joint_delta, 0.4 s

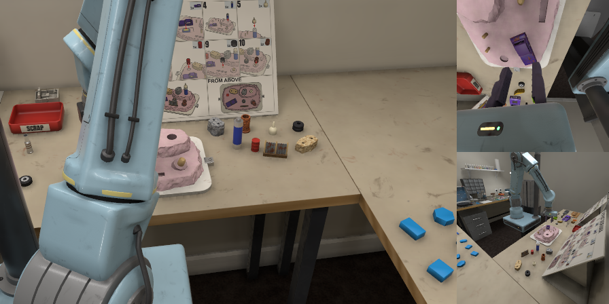R joints -56 30 41 126 -45 42 -86, 68 397 100, 0 0 -100, 29 -96 0, 36. Torso joints 506. Camera 134 -321 631, 17 77 -61, 98 -18 4

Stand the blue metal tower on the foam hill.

R521498482479521513528496
